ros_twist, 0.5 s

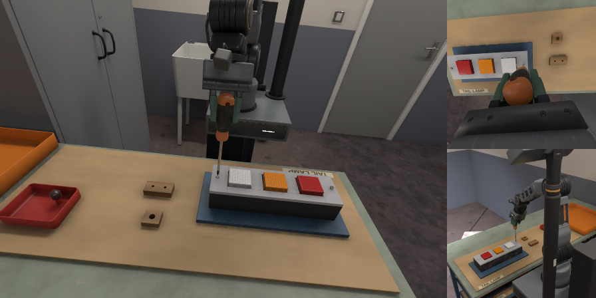R 462 -37 246, 38 3 -92, 12 -99 2, 33. Base. Camera 880 -28 461, -81 0 -58, -7 99 8

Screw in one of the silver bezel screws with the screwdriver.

twist: {linear: {x: -0.004, y: -0.002, z: -0.011}, angular: {x: 0.00, y: 0.00, z: 0.03}}
gripper: {position: 0.000}
cmd_vel: {linear: {x: 0.000, y: 0.000}, angular: {z: 0.000}}
